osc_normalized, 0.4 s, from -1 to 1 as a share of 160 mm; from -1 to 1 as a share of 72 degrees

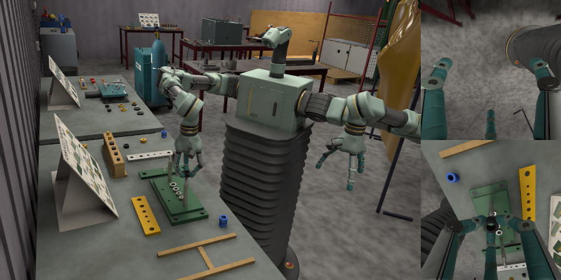R 558 -44 173, 0 0 -100, 26 -96 0, 21, tips 0 -17 146, 16 9 146, -17 10 147. L 290 403 228, 0 0 -100, 0 -100 0, 142, tips 0 82 147, 71 -41 147, -71 -41 147. Base. Camera 1349 572 753, -76 -51 -41, -58 81 7

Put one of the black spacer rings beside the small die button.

[0.005, -0.008, -0.208, -0.009, 0.014, 0.000, 0.91, 0.000, 0.000, 0.000, 0.000, 0.000, 0.000, 0.000, 0.000, 0.000, 0.000, -0.002, 0.001, 0.000, 0.000, 0.000, -1.00, 0.000, 0.000, 0.000, 0.000, 0.000, 0.000, 0.000, 0.000, 0.000, 0.000, 0.000, 0.000]
